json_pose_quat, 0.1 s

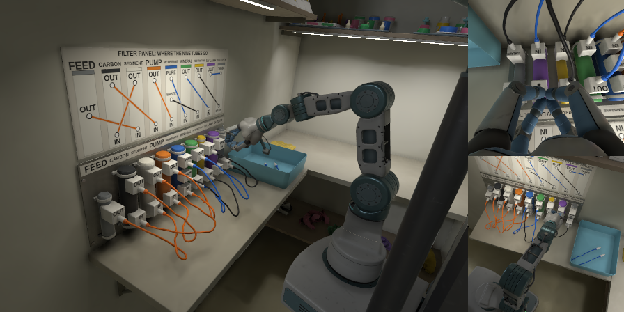R 647 -67 1078, 76 21 -61, 27 76 60, 8, tips 0 -14 155, 11 0 154, 0 13 154, -11 0 154. Base. Camera -102 664 1472, 64 -65 -40, -68 -73 8
{"arm": {"position": [0.647, -0.067, 1.078], "rotation": [0.373, 0.257, 0.860, 0.236], "gripper": 0.008, "thumb": [0.000, -0.014, 0.155], "index": [0.011, 0.000, 0.154], "middle": [0.000, 0.013, 0.154], "ring": [-0.011, 0.000, 0.154]}, "base": [0.000, 0.000, 0.000]}

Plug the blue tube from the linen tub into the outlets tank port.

{"arm": {"position": [0.647, -0.066, 1.078], "rotation": [0.372, 0.258, 0.860, 0.234], "gripper": 0.018, "thumb": [0.000, -0.018, 0.158], "index": [0.018, 0.000, 0.157], "middle": [0.000, 0.019, 0.157], "ring": [-0.018, 0.000, 0.157]}}
